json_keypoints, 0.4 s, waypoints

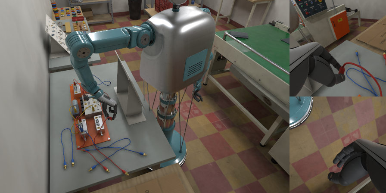R -22 -415 603, -68 -22 -70, 73 -11 -67, 25, tips 15 27 124, 21 67 125, 4 67 126. L -12 476 972, -34 22 -91, 58 81 -2, 2, tips 12 -34 124, 16 -58 125, 7 -45 64. Base. Camera -698 800 1795, 57 -48 -67, -63 -78 2
{"right": {"points": [59.9, -388.9, 687.2, -38.0, -412.9, 618.4, -5.1, -417.8, 588.0], "thumb": [15.1, 26.8, 124.1], "index": [21.1, 66.5, 125.2], "middle": [4.2, 67.2, 125.6]}, "left": {"points": [28.8, 449.4, 1081.8, -5.9, 485.0, 972.0, -18.9, 466.9, 972.5], "thumb": [12.0, -34.2, 123.8], "index": [15.8, -58.1, 125.4], "middle": [6.8, -45.0, 64.0]}, "base": [0.0, 0.0, 0.000]}

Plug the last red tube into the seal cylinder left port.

{"right": {"points": [59.9, -387.7, 687.2, -38.1, -412.7, 618.8, -5.0, -417.4, 588.1], "thumb": [15.2, 26.7, 124.2], "index": [21.0, 66.7, 125.3], "middle": [4.2, 67.4, 125.0]}, "left": {"points": [103.1, 453.8, 1029.7, 45.5, 509.0, 939.6, 33.6, 492.9, 939.5], "thumb": [12.7, -46.2, 120.3], "index": [17.8, -46.4, 121.1], "middle": [6.8, -45.0, 63.8]}}
